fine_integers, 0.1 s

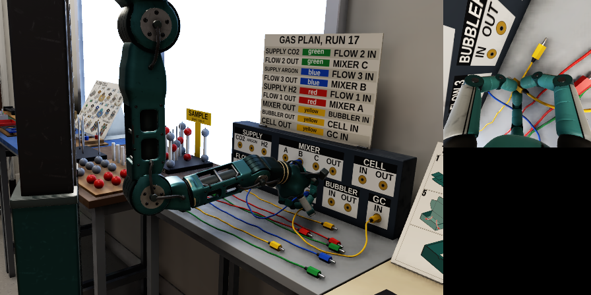R 531 94 44, 62 19 -76, -72 -24 -65, 11, tips 0 -9 133, 13 8 136, -15 9 136. Base. Camera -50 -882 456, 31 93 -22, 95 -31 3
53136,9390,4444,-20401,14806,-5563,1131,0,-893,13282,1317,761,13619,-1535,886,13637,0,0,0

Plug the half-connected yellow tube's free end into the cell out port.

53889,7356,8070,-20210,14774,-5989,0,0,-903,13343,455,240,13029,-667,405,13029,8,0,0
